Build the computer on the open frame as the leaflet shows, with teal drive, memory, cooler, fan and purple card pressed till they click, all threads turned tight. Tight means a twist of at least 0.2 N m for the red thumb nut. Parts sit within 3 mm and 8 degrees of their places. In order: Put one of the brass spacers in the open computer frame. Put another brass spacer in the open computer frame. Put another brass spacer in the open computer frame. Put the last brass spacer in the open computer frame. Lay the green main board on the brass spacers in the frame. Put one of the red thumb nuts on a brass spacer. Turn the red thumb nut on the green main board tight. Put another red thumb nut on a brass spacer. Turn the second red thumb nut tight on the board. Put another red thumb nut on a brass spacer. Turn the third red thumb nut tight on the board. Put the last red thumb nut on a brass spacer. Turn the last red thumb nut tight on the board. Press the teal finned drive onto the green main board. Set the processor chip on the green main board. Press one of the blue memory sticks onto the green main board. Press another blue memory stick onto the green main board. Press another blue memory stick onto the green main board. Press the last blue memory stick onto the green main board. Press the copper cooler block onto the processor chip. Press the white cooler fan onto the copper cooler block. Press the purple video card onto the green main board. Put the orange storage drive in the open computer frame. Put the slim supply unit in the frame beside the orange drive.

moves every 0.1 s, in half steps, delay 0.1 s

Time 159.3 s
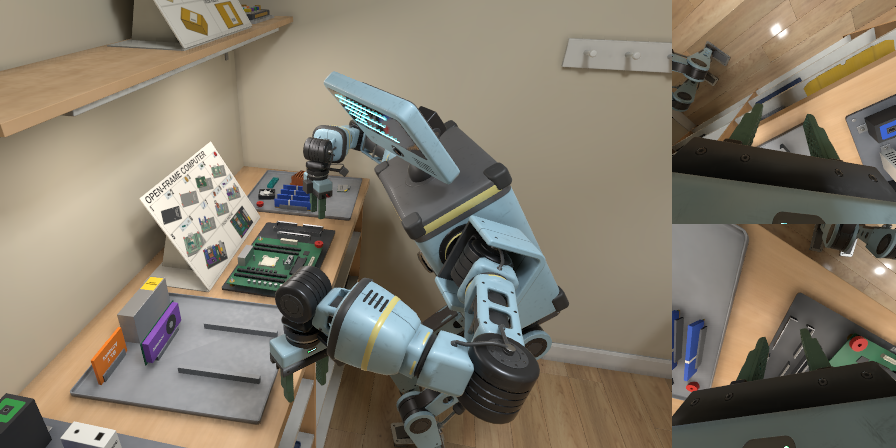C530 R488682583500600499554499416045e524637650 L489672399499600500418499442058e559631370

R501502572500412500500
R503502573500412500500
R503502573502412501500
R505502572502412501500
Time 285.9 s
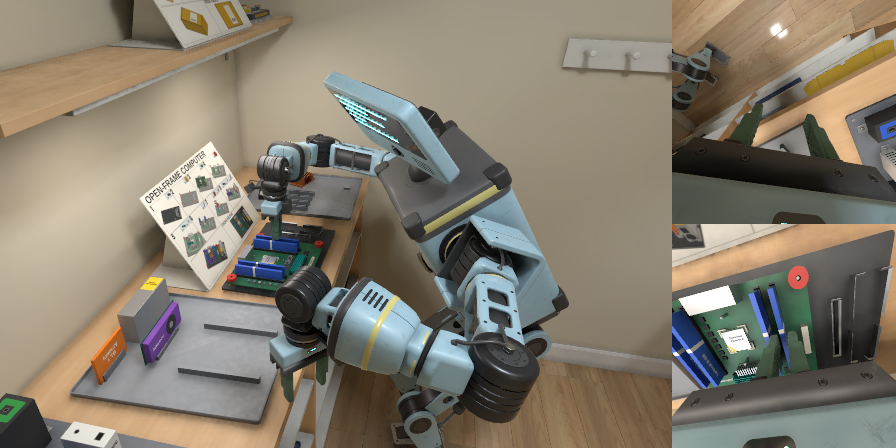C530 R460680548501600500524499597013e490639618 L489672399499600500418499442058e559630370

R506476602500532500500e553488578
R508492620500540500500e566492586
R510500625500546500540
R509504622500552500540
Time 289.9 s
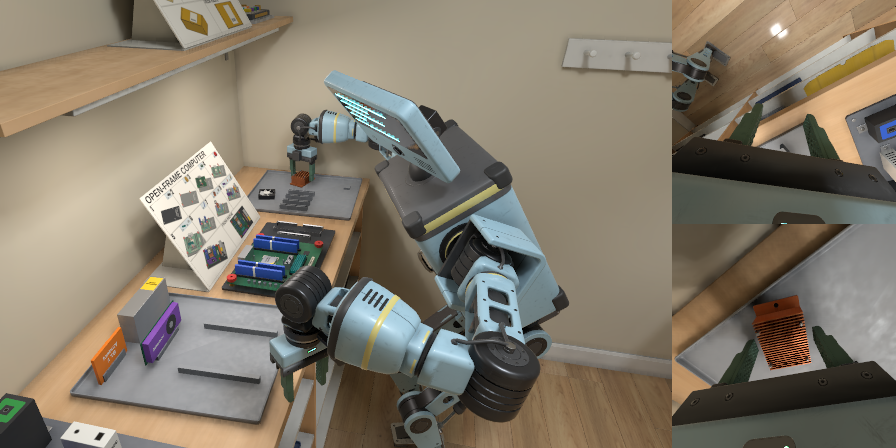C530 R470694678501600500586499449077e544639657 L489672399499600500418499442058e560630370

R500500500500500500460
R500500500500500500490
R500500500500500500490
R500500500500500500490
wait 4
R500476500500498500500
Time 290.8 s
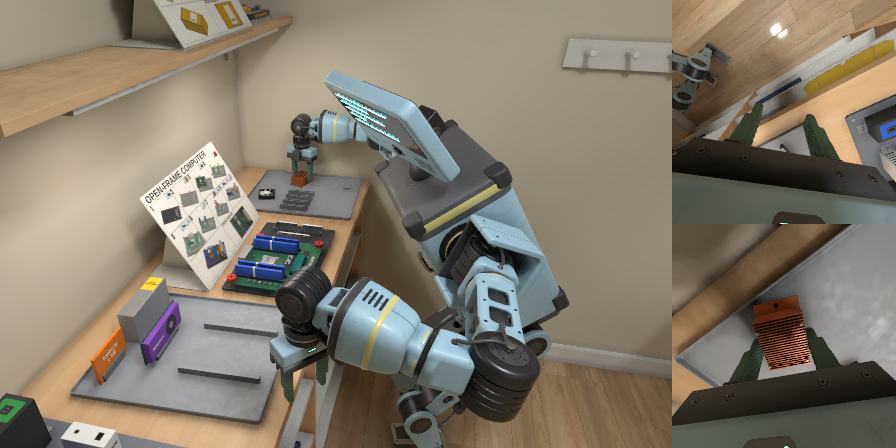C530 R470694678501600500586499449058e544639657 L489672399499600500418499442058e560630370

R500454491500496500500
R497444457500488500500
R493448418500478500500
R489462393500470500500
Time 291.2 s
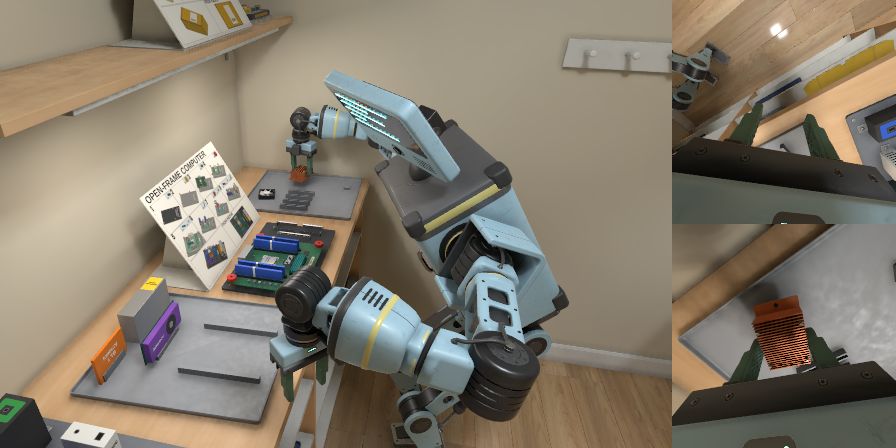C530 R469685672501600500589499455058e544638657 L489671399499600500418499442058e560630370

R489478381500466500500
R490488375500460500500
R489490372500456500500
R489488372498452499500
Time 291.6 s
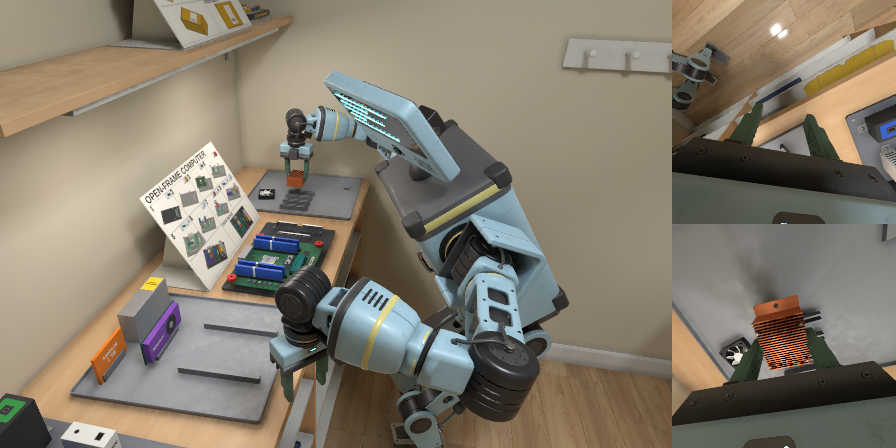C530 R466680643500600500599500485058e541639656 L489671399499600500418499442058e560630370

R490488375498450499500
R488488374500448500500e444506482
R489490377500448500500e438502476
R488488374498446499500
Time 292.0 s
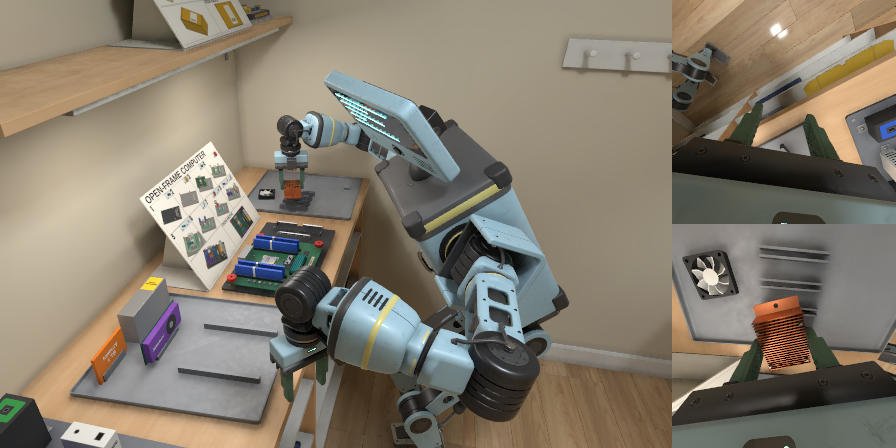C530 R464678619501600501598499518058e533640654 L489671399499600500418499442058e560630370

R490488375498446499500
R489488377500446500500
R489488377500446500500
R490488375500446500500e420500439
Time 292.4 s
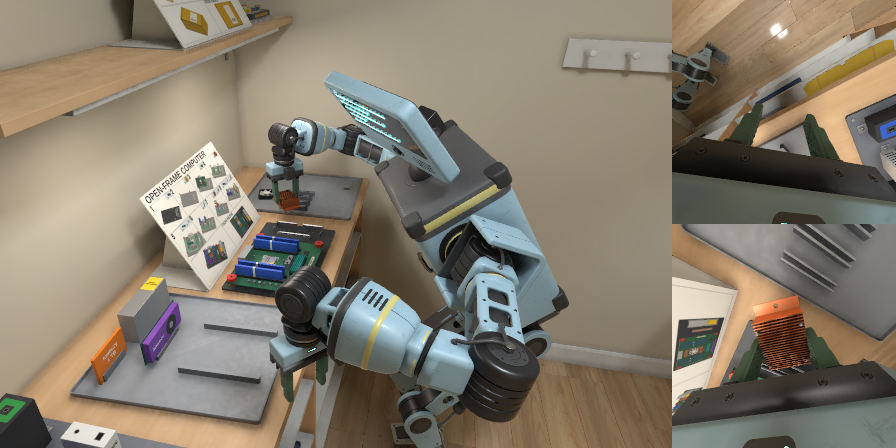C530 R461676593501600500583499555058e517641646 L489671399499600500418499442058e559630370

R490488375497448501500e426482435
R490488375497450501500e428472427
R491488378500454500500e433468423
R489488377500456500500e435476413
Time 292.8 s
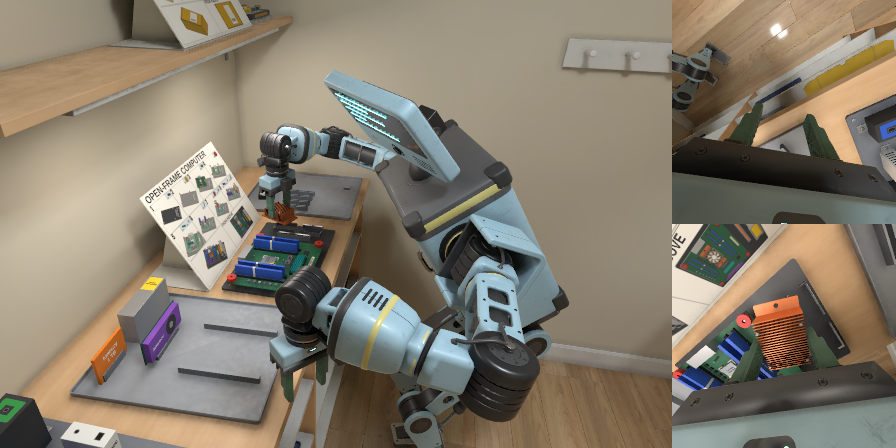C530 R459674562501600500553499585058e496637627 L489672399499600500418499442058e560630370

R489488377500460500500e439478404
R490492375499464502500e449468403
R492498380499468502500e458470403
R492518404500478500500
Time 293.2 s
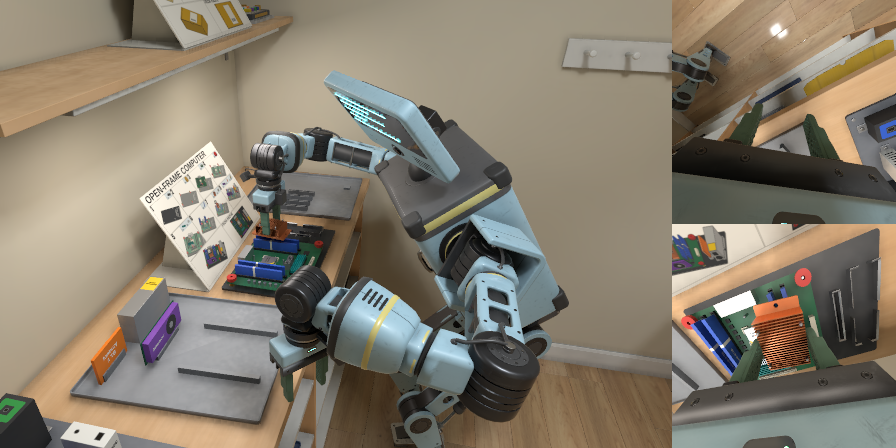C530 R456672539501600501530499595058e487633612 L488671399499600500418499442058e560630370

R494540433498488499500
R496544466
R499536490
R500518500
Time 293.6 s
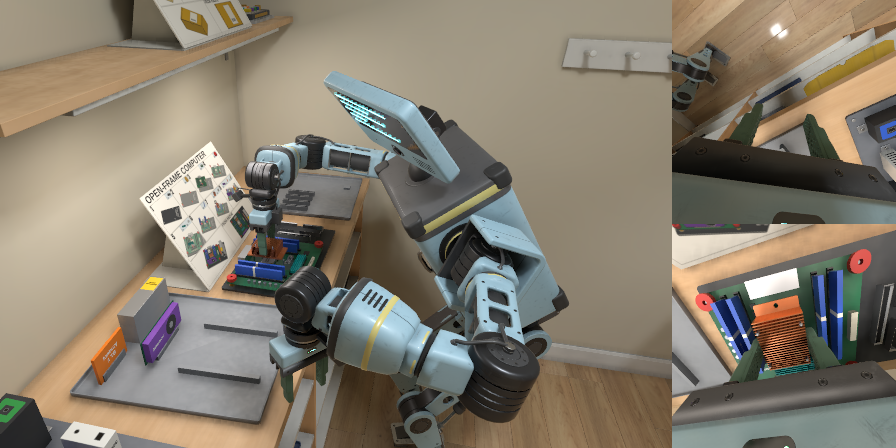C530 R455681526501600500522500598058e482635599 L488672399499600500418499442058e559630370

R502506501
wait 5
R502498501
hold
hold
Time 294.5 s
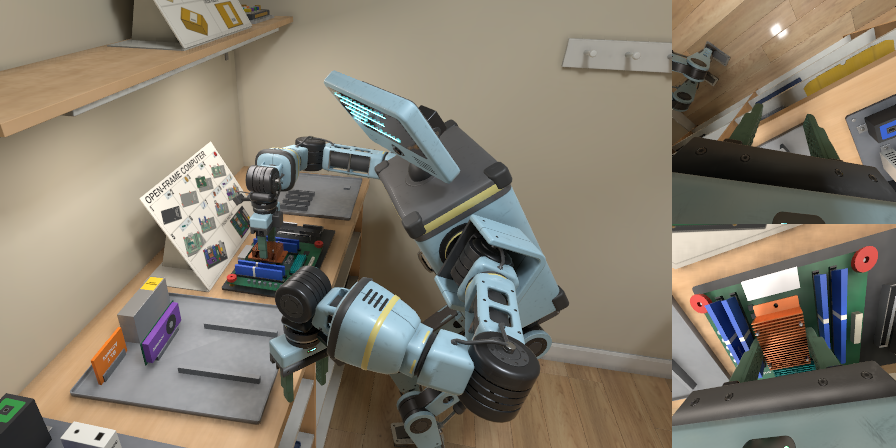C530 R456682526501600500522500598058e482636599 L489672399499600500418499442058e560630370

hold
R500504500502498501500
R500508500
R500510500
R500508500
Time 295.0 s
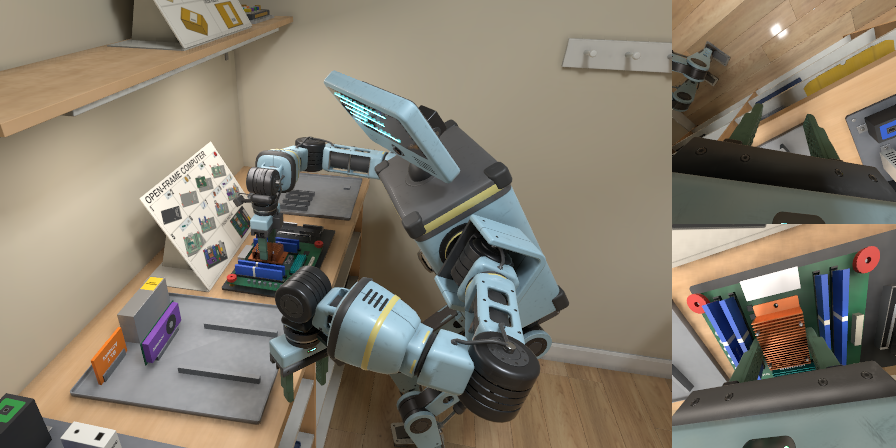C530 R456683526500600500521499598058e482636599 L489672399499600500418499442058e560630370

R502510501
R500512500
R500518500
R500522500
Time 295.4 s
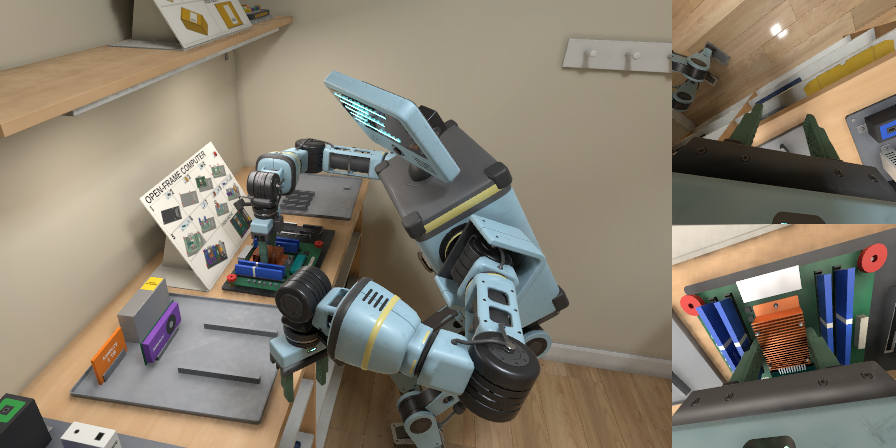C530 R456686526501600500521500598058e482637599 L489672399499600500418499442058e560630370

R500532500
R500542500
R500544500500500500500
hold
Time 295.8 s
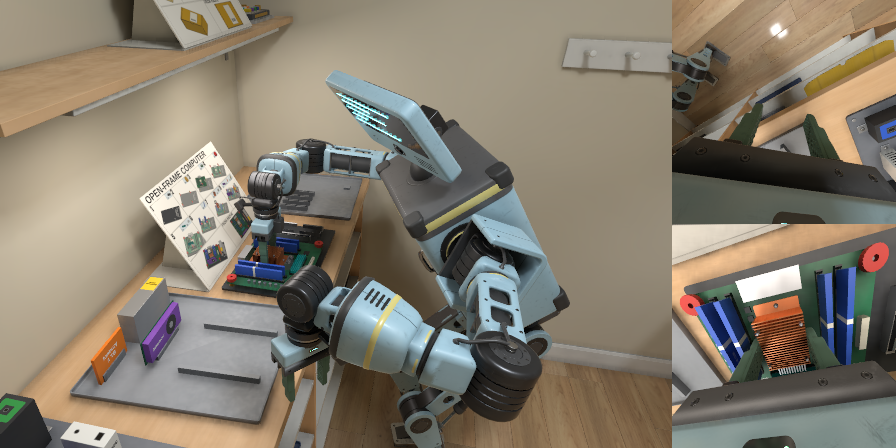C530 R456686526500600500521500598058e482638599 L489671399499600500418499442058e560630370

hold
R499524502
R500510500
R500502500
R500496500
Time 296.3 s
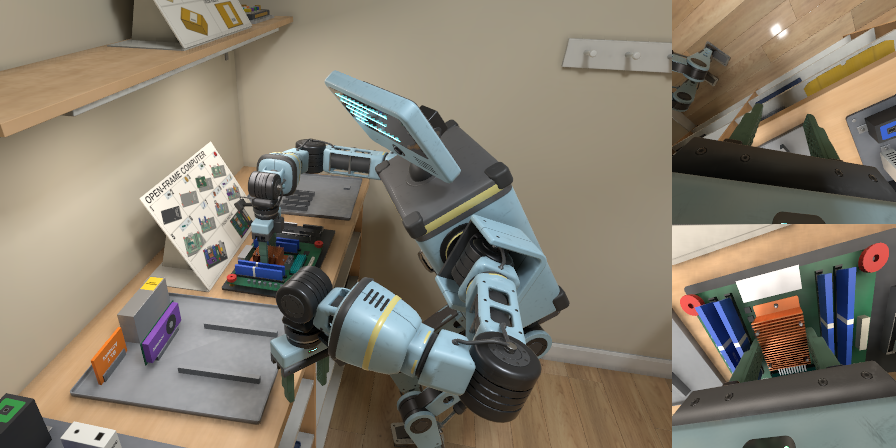C530 R456686526499600500521500598058e482638599 L489672399499600500418499442058e560630370

hold
hold
R500498500501500498510
R500498500501500498509
R500498500
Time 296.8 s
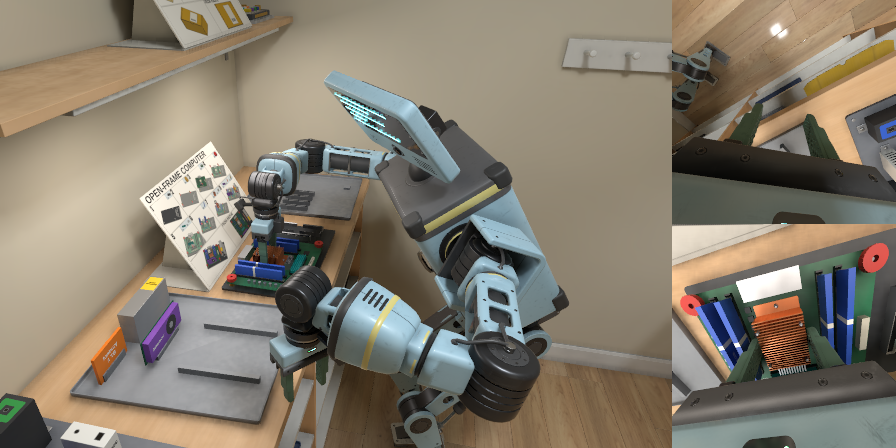C530 R456686526500600500521500598068e482638599 L489671399499600500418499442058e560630370

hold
R500486500
R500464500
R500438512500504500500
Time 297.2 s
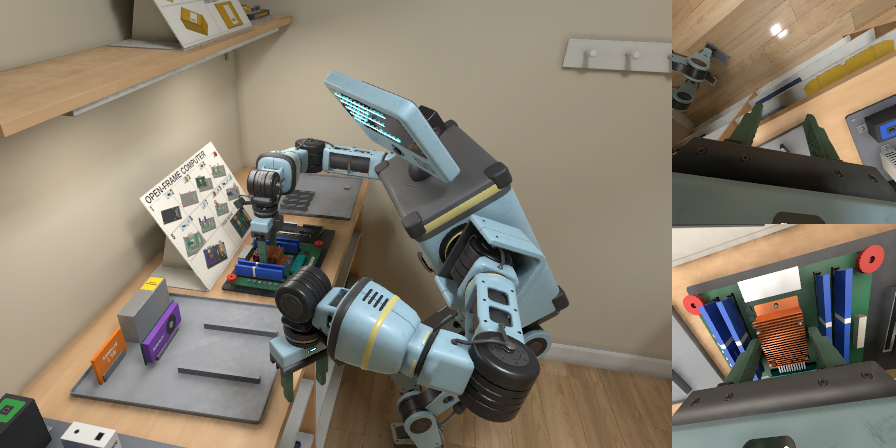C530 R456683526500600500521500598067e482637599 L489672399499600500418499442058e560630370

R497422530500508500500
R492432562500516500500e519462548
R486466598500524500500
R481494623500532500500
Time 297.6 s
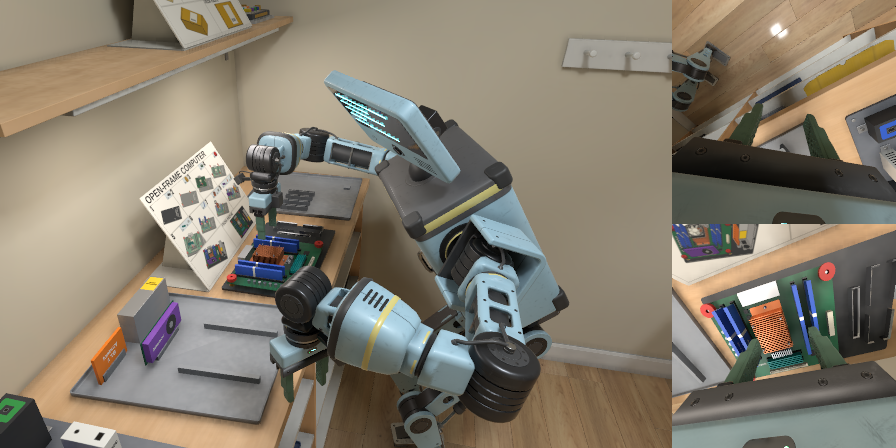C530 R454669536500600500530500596067e484630604 L489672399499600500418499442058e560630370

R478506628500538500500
R479508626500542500512
R481508627500546500500
R481506627500548500500
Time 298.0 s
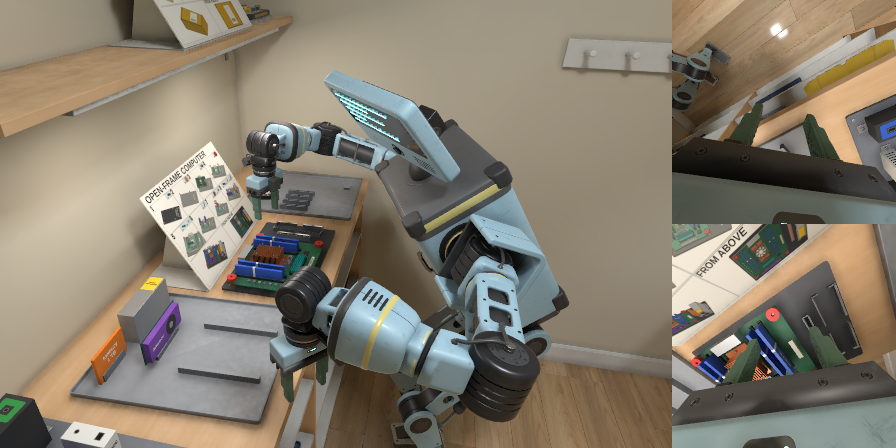C530 R450670563500600500556500583076e493632623 L489672399499600500418499442058e560630370

R479506626500548500500e552500562
R479508626501550498500
R481508627500550500500
R479508626500548500500
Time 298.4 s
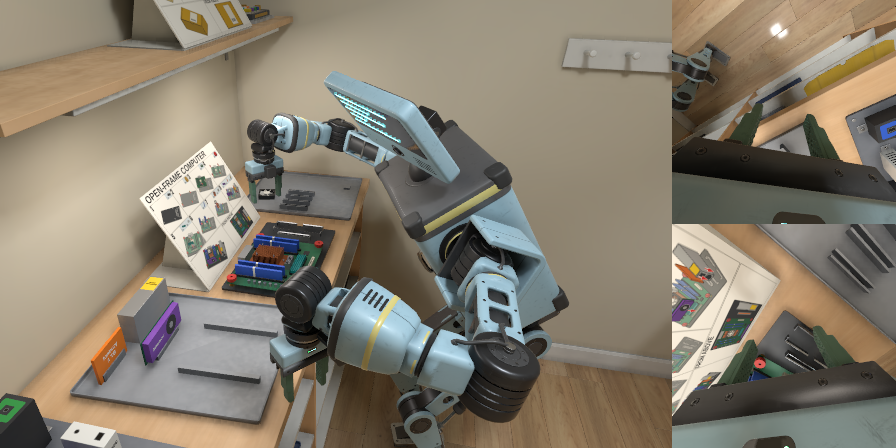C530 R446672591500600500582500557079e505633636 L489672399499600500418499442058e560630370

R478508628500546500500
R479506626500544500500
R479506626502540501500
R480512624502536501500e515496513
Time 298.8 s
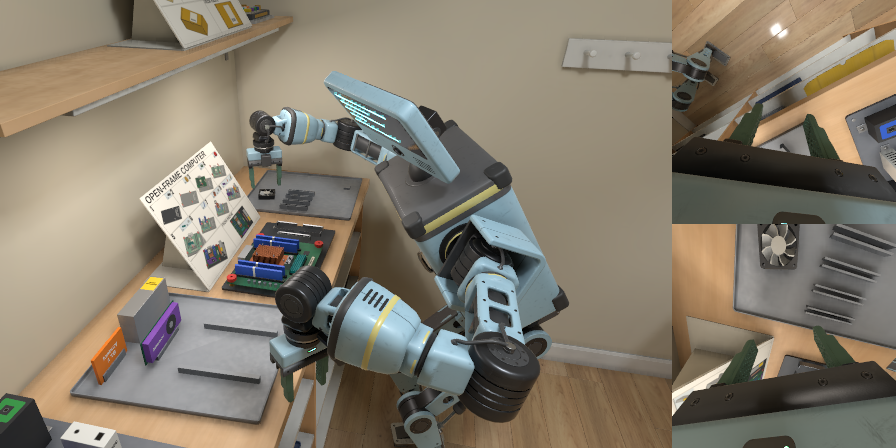C530 R442673619500600500597500526079e513635643 L489671399499600500418499442058e560630370

R479520626502532501500
R482538600500522500500
R489568560500510500500
R492574526
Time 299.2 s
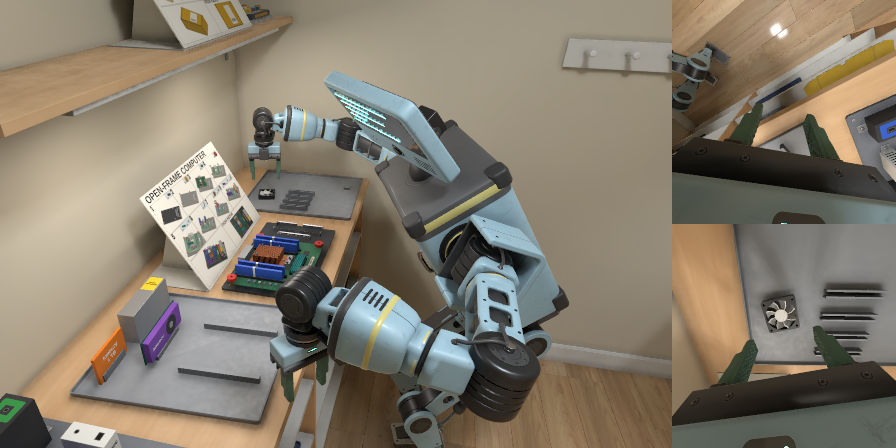C530 R439682643501600500600499506079e515637645 L489672399499600500418499442058e560630370

R495558509502500501500
R499532502
R501514498
hold
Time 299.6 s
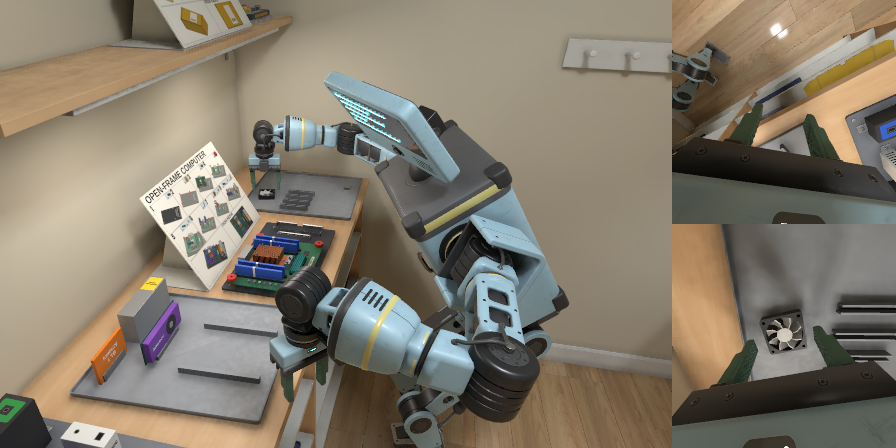C530 R438690644500600500600500506079e516639645 L489672399499600500418499442058e560630370

hold
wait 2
R500508500501502498500
R500518500
R500524500
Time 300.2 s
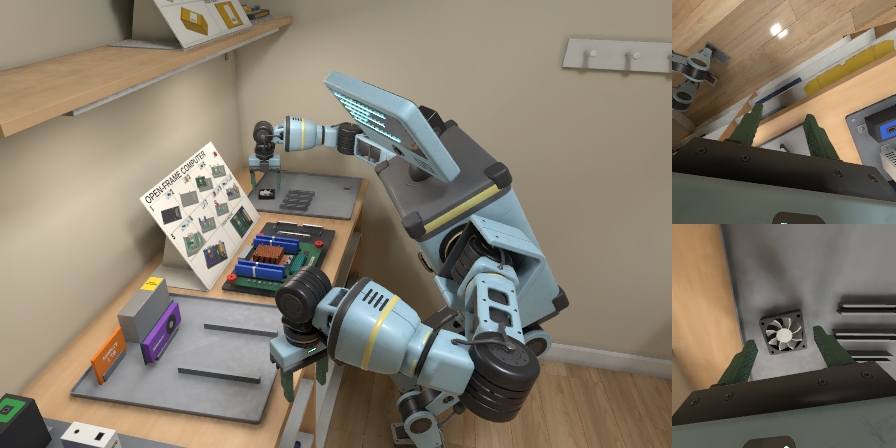C530 R438692644501600501600499505079e516640645 L489672399499600500418499442058e560630370

R500522500
R500516500
R500508500
hold
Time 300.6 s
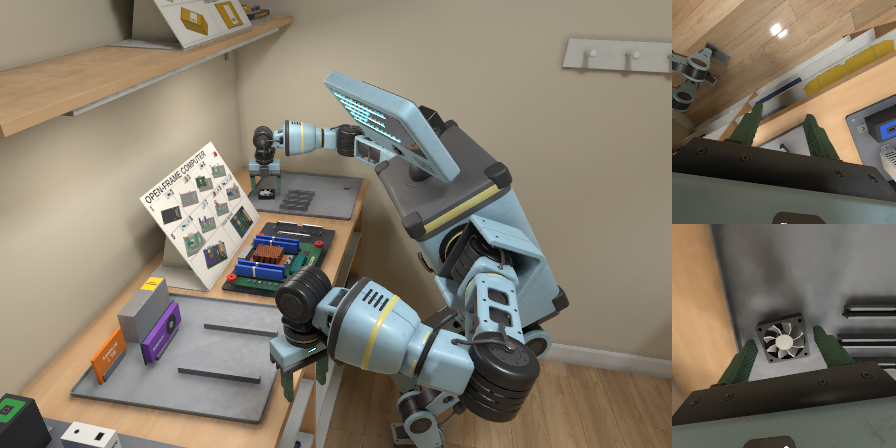C530 R438696644501600501600499505079e516641645 L489672399499600500418499442058e560630370

R500502500
R500500500500500500460
R500500500500500500460
R500500500500500500460
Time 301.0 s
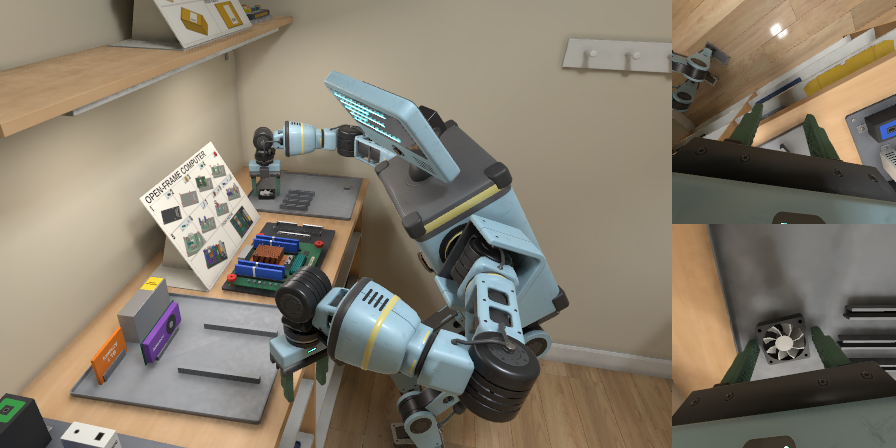C530 R438696644501600501600499505060e516641645 L489672399499600500418499442058e560630370

R500500500500500500460
R500500500500500500490
R500500500500500500490
R500500500500500500490
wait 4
R500478500
R502454497500498500500
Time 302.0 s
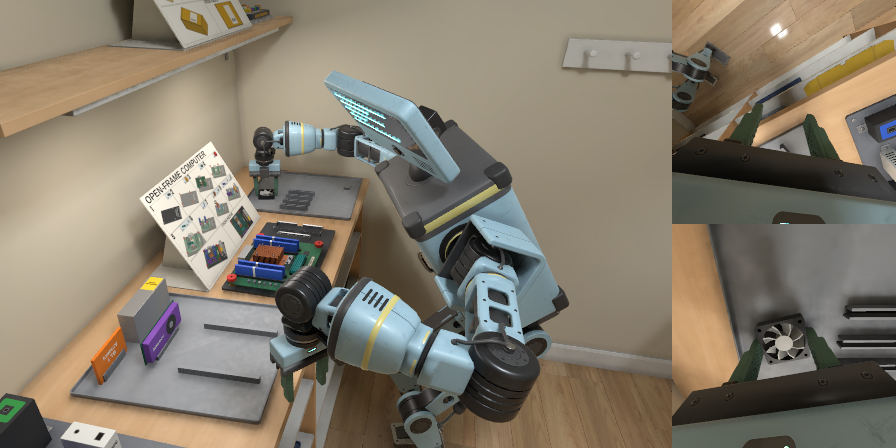C530 R438696644501600501600499505059e516641645 L489672399499600500418499442058e560630370

R505436475500492500500
R509432448500486500500
R511446415500478500500
R517468392501472498500e496488495
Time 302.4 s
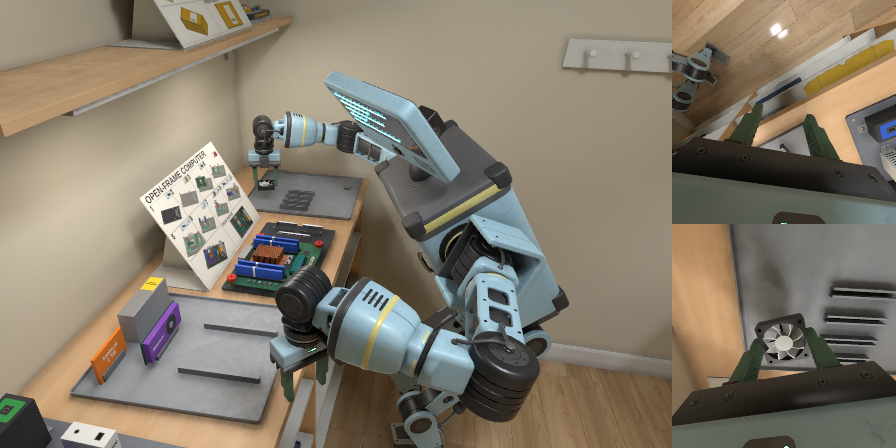C530 R440681634500600501599500515059e516637645 L489671399499600500418499442058e560630370

R518482382501466498500e487490490
R517486381498462499500e478490485
R518488379498458499500
R519484380498456499500
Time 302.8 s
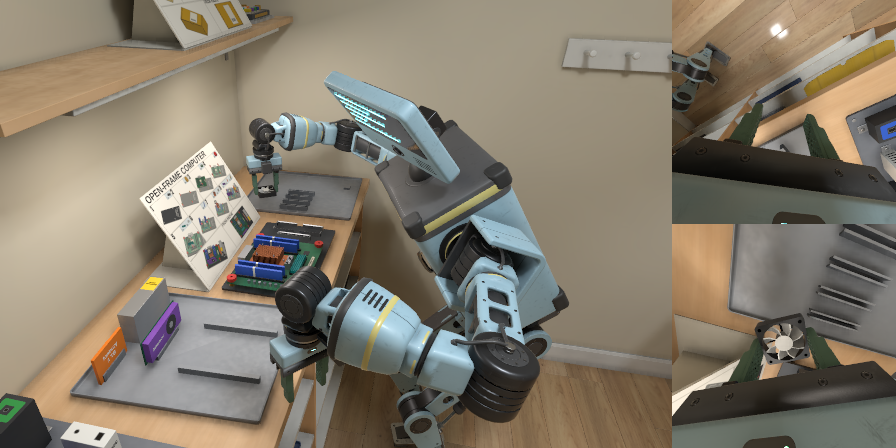C530 R443679611501600501593499538059e513636643 L489672399499600500418499442058e559630370

R519484380498454499500
R519488380500454500500
R517486381500454500500
R517486381498454499500
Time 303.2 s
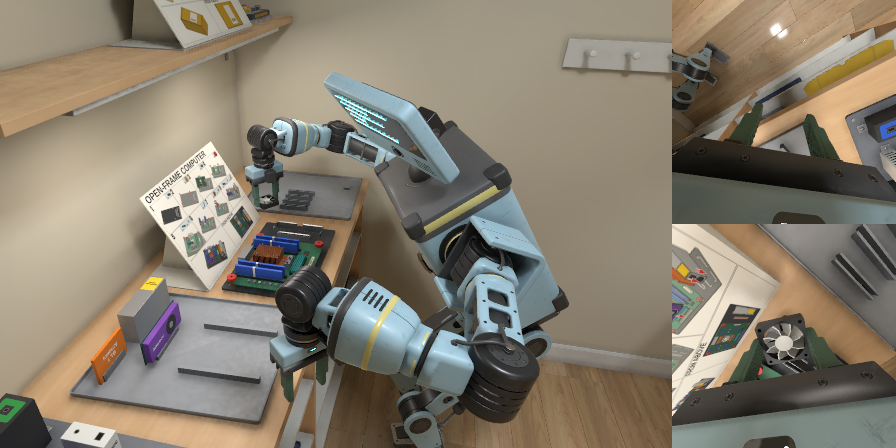C530 R447675582500600501571499570059e502634634 L489671399499600500418499442058e559630370

R517486381498456499500e449488439
R518486382500456500500e453482437
R519486380500458500500
R519488380498462499500
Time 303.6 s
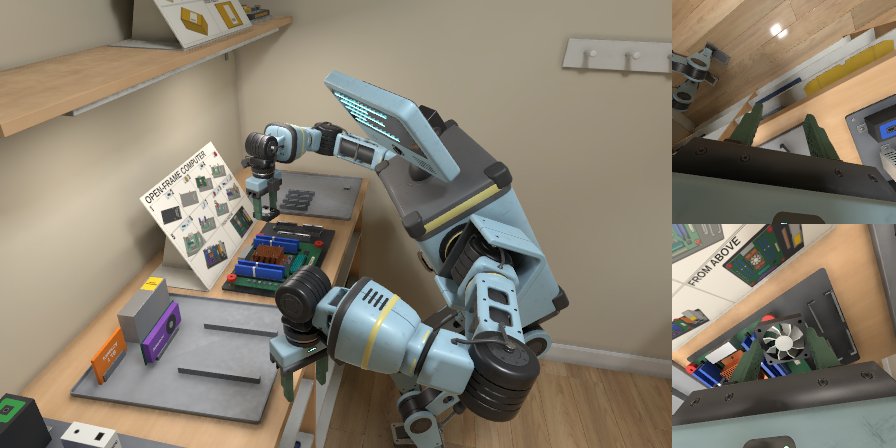C530 R451672560500600501548499588059e494632624 L489671399499600500418499442058e560630370

R517488381498466499500
R517492385500470500500
R517508401499478502500
R514526423499486502500
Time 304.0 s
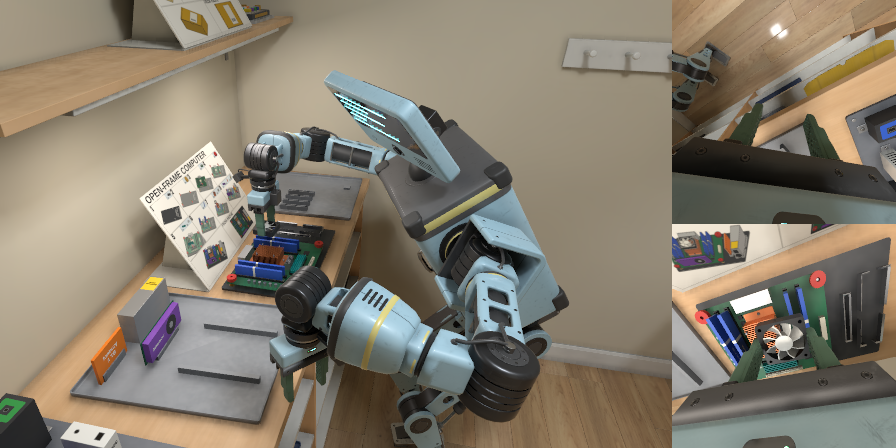C530 R454670534501600501526499597059e484631606 L489672399499600500418499442058e560630370

R506536457
R501534487
R500520500
hold
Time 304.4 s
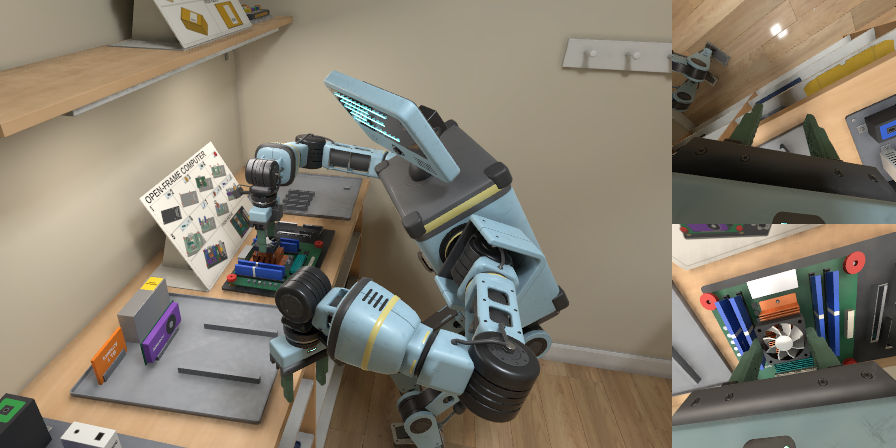C530 R455677526500600501522499598059e481633598 L488672399499600500418499442058e560630370

hold
hold
R502504501498498499500
R502506501
R502508501
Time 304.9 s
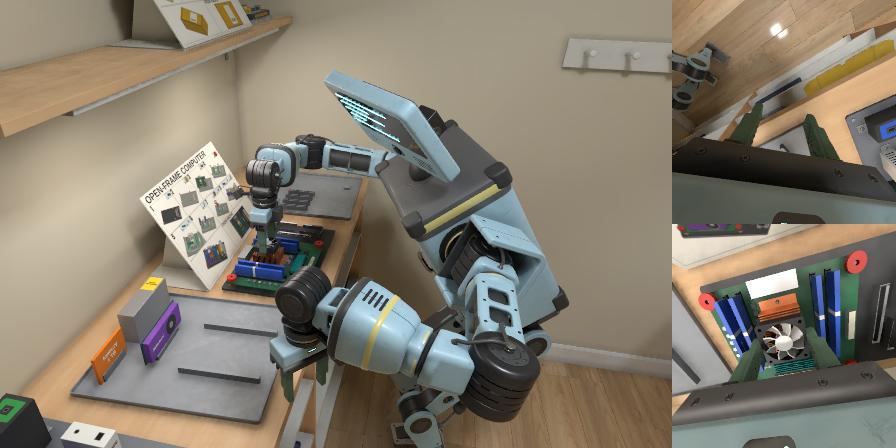C530 R456678526500600500521500598059e482634599 L489672399499600500418499442058e560630370

R501508498
R500510500e500496500
R500512500
R500518500
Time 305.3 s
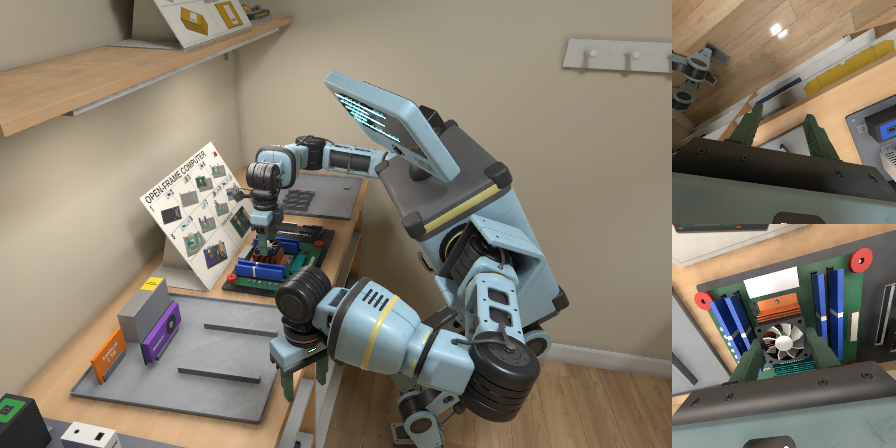C530 R456680526501600500521500598059e482635599 L489672399499600500418499442058e560630370

R500524500
R500532500
R500540500
R500542500
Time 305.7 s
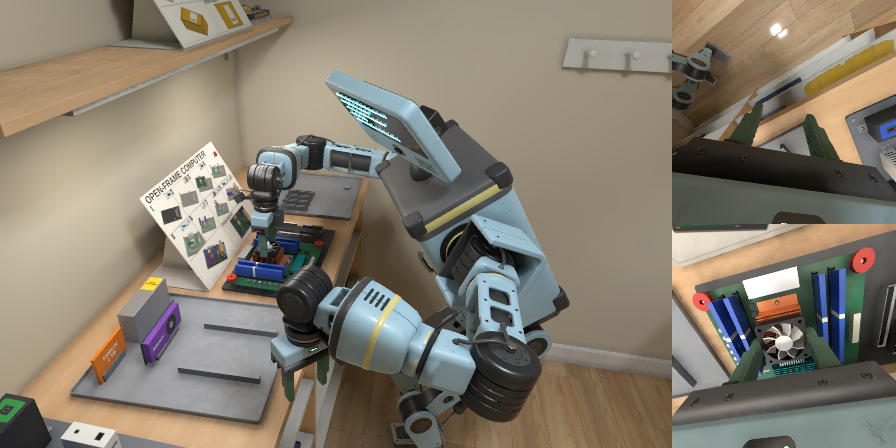C530 R456681526500600500521500598059e482635599 L489671399499600500418499442058e560630370

hold
hold
R500524500
R500510500
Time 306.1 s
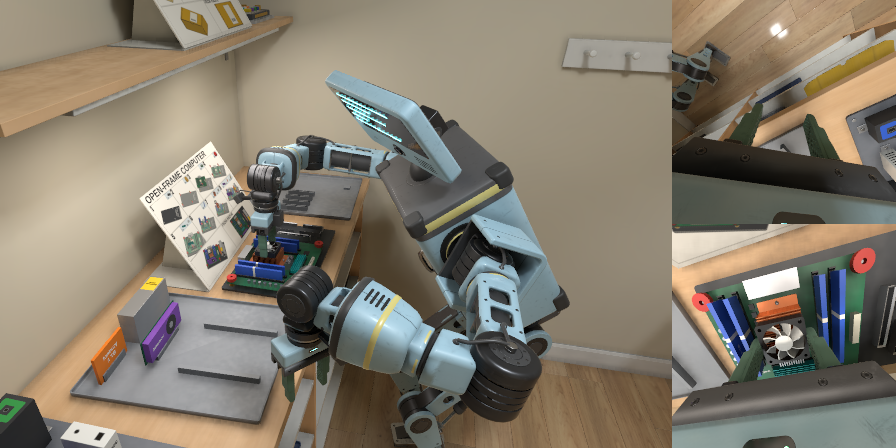C530 R456681526500600500521500598059e482635599 L489672399499600500418499442058e560630370

R500502500
R500498500
R500496500
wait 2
R500496500501500498511
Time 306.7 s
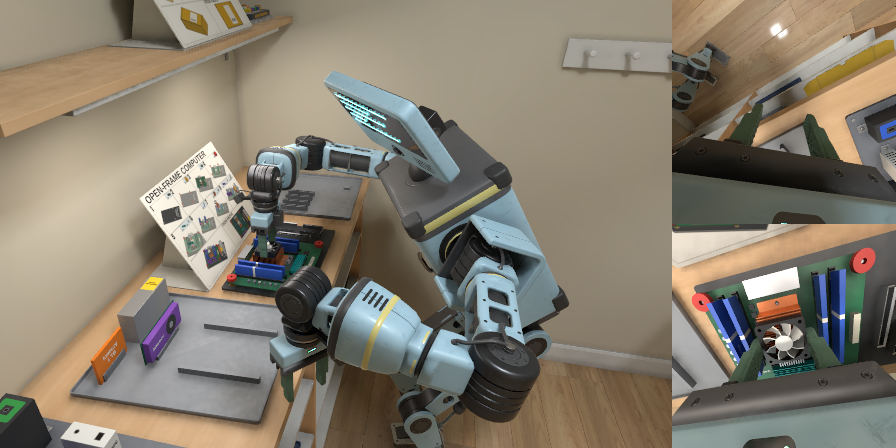C530 R456681526500600500521500598059e482635599 L489671399499600500418499442058e560630370

hold
hold
hold
R502490501
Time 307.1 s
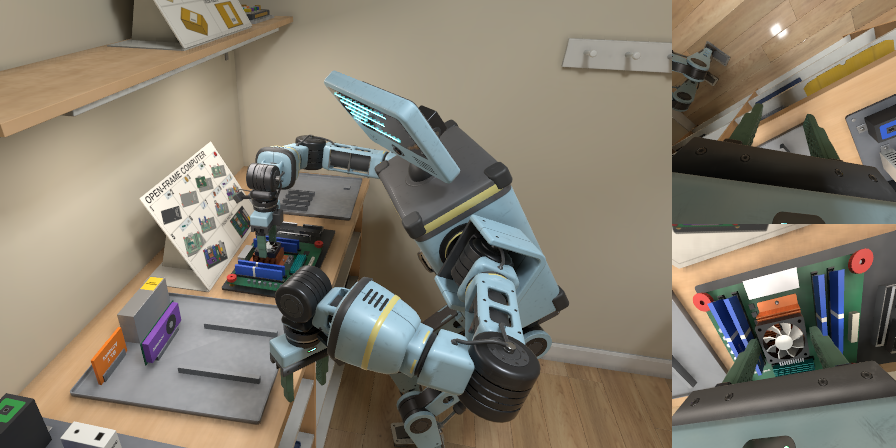C530 R456680526500600500521500598070e482635599 L489671399499600500418499442058e560630370

R503468502
R515454518
R540454548
R559462575
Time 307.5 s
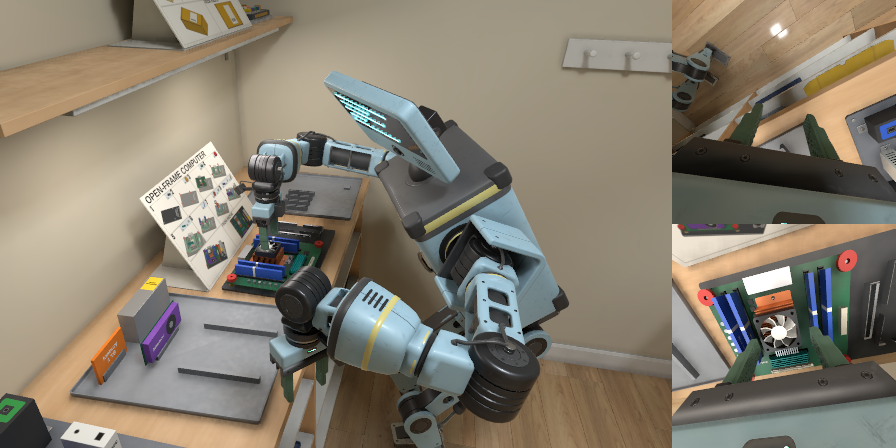C530 R460672531500600500521500598070e483631604 L489672399499600500418499442058e560630370

R572474589
R575486591500500500500e549498596
R573498590e555502593
R560510573e551506577
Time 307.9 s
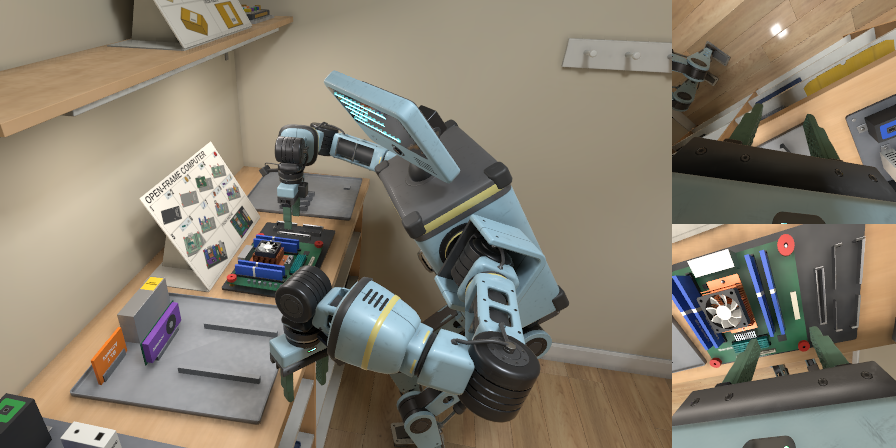C530 R475668550500600500521500598070e494630623 L489671399499600500418499442058e560630370

R538526547
R518528524
R507516508
hold
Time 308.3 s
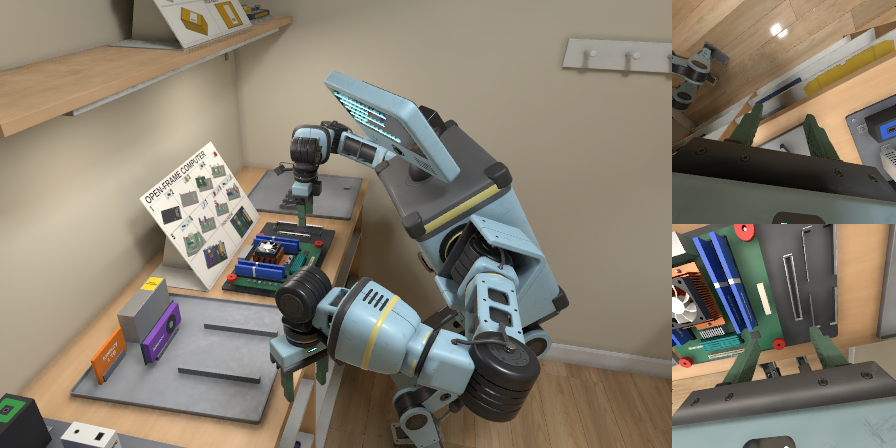C530 R480672556500600500521500598070e499633630 L489672399499600500418499442058e560630370

hold
hold
B500501494
B500504484
B500507472
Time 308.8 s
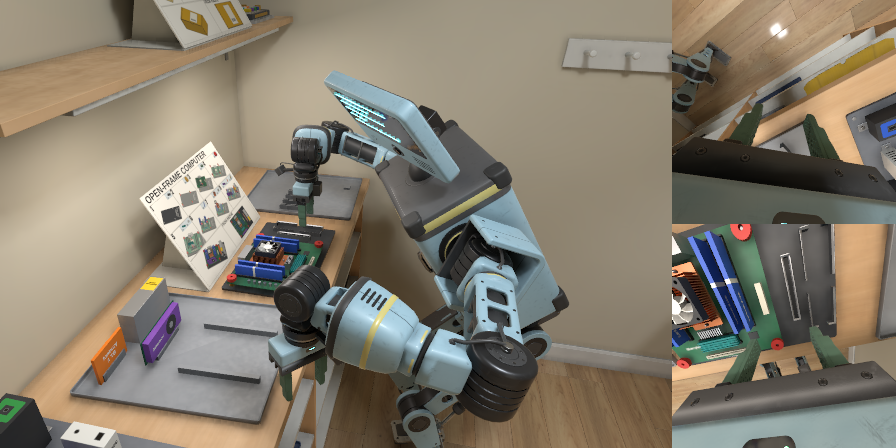C530 R481673557500600500522500598070e499633630 L487671400499600500418499443058e559630370

B500510461
B500512450
B500514442
B500516435
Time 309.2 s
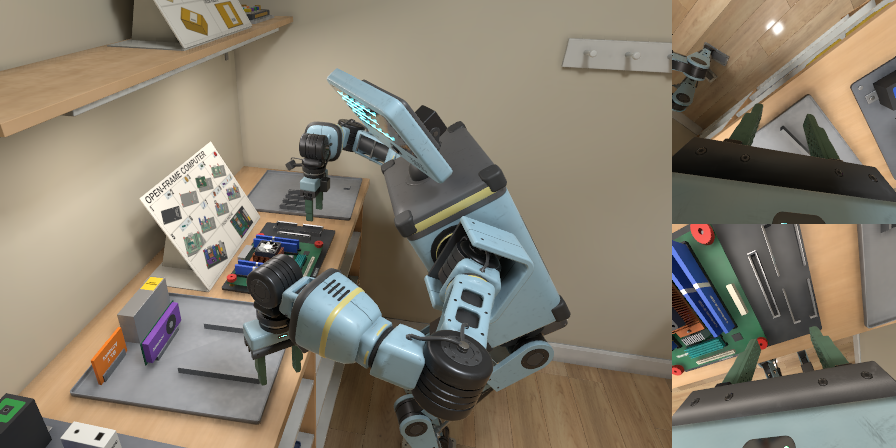C530 R488673566500600500534500594070e513633636 L474672409499600500411499454058e543630370

B500517429
B500518424
B501519421
B501519421
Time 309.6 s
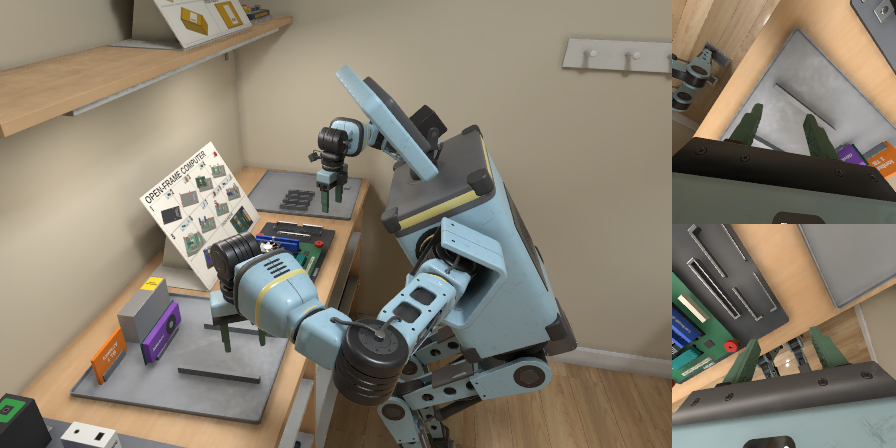C530 R504673581500600500556500583070e549633643 L452671432499600500403499477058e507630378

B501519423
B500518425
B500517430
B500515437
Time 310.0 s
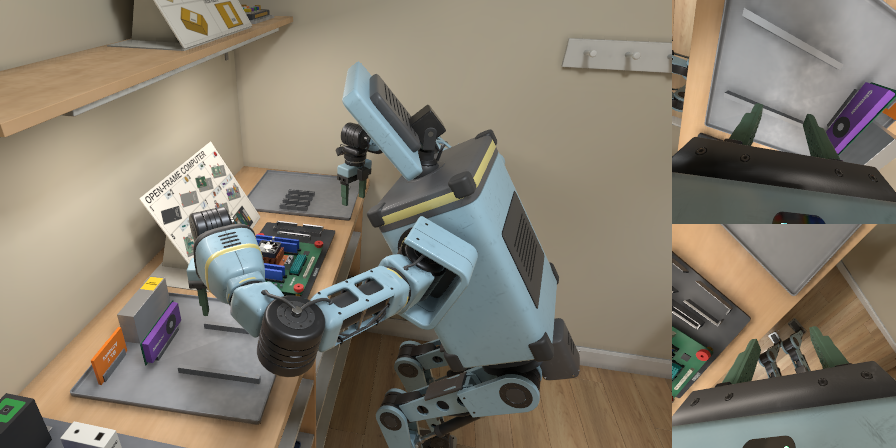C530 R519673590500600500572500570070e572633642 L439672454499600500400499497058e485630389

B500514445
B500511454
B500509463
B500506475
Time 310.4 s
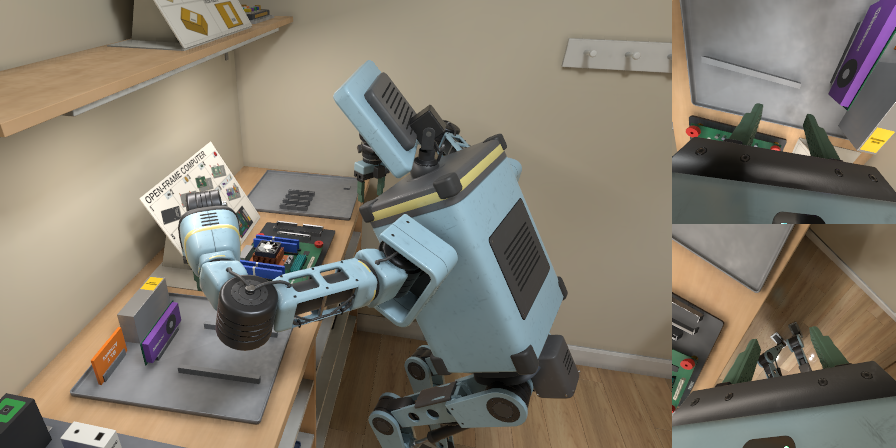C530 R533673595500600500582500557070e597633636 L431672475499600501401499514058e462630405

B500503487
hold
hold
hold
